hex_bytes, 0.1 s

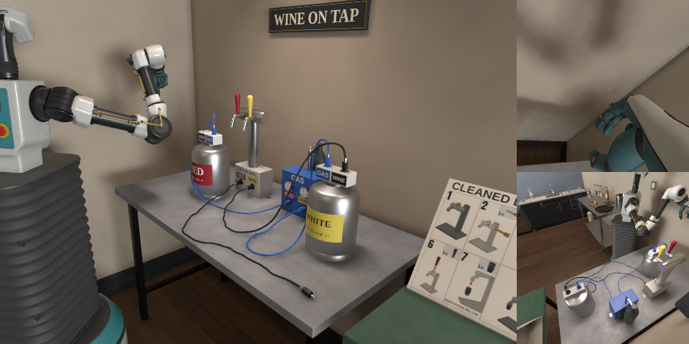R -460 212 1720, -2 99 16, -23 -16 96, 30, tips 15 24 124, 24 70 125, 6 69 125, -10 40 66, -21 39 59. Base. Camera 1363, 0 32 95, 100 -1 0

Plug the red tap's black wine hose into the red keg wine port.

8088077FF800800800ADF8008008008008008008008008008008008008008008007FD7F17F1
